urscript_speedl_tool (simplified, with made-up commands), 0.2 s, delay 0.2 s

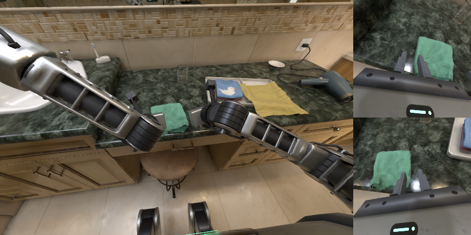R 67 342 340, -27 64 72, 92 -5 39, 30. L -113 343 303, -22 62 75, 96 2 28, 29. Base. Head -6 48. Camera 433, 0 74 67, 100 0 0

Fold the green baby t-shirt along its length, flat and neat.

right: speedl(in_tool([0.005, 0.003, 0.002, -0.12, -0.21, 0.42]), a=5)
right: rq_move(186)
left: speedl(in_tool([0.006, -0.009, 0.004, 0.13, -0.28, -0.26]), a=5)
left: rq_move(187)
set_base([0.000, 0.000, 0.00])
set_head([0.00, 0.00])
